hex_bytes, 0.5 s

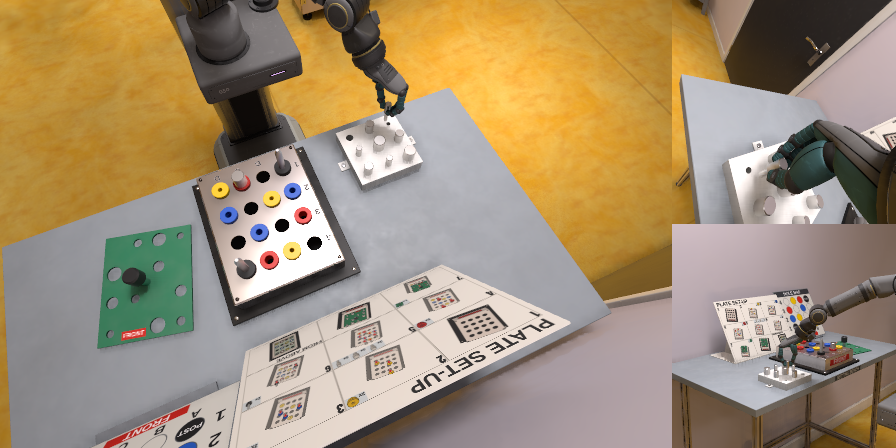R 106 577 506, 0 100 0, 80 0 -60, 8, tips 13 27 104, 18 48 106, 3 46 104. Base. Camera 660, -1 93 37, 100 1 0

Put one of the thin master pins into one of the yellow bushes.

2966AD60B80680DAE0FFF800800800800800800800800800800800800
